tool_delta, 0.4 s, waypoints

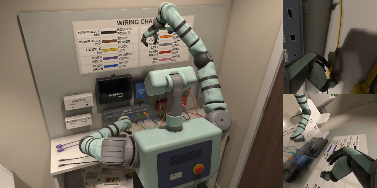R 53 301 1118, 13 84 52, -98 19 -6, 31, tips 13 17 105, 17 61 105, 4 61 105. L -217 919 1083, -54 82 -21, 37 0 -93, 4, tips 15 -26 90, 16 -50 92, 6 -37 57. Base. Camera 921, 0 48 88, 100 -1 0

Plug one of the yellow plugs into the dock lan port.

R500500500500500500500t500499499i501500501 L494500491499499500496t502484492i502515491m500499496 B500500500
